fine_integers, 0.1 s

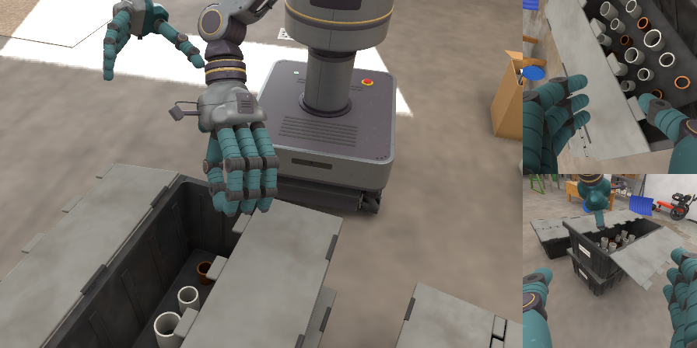R 510 -431 649, 79 53 -32, 59 -79 17, 202, tips 0 -119 232, 37 116 235, 0 116 235, -37 116 235. L 884 -105 577, 62 24 -75, -49 -63 -61, 88, tips 0 66 232, 37 -50 235, 0 -50 235, -37 -50 235. Camera 1496 85 1213, -73 -16 -66, -23 97 2
50971,-43143,64906,-21999,-8876,-16744,20170,0,-11903,23208,3685,11635,23473,0,11635,23472,-3685,11635,23472,88410,-10456,57731,-23575,9727,-7095,8818,0,6631,23193,3685,-5015,23477,0,-5016,23477,-3685,-5018,23477

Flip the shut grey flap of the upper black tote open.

50913,-43151,64909,-21968,-8900,-16763,20170,0,-11900,23209,3685,11633,23474,0,11632,23474,-3685,11633,23474,89749,-12677,56950,-23757,11003,-6634,7520,0,5431,23193,3685,-4804,23475,0,-4805,23475,-3685,-4805,23475
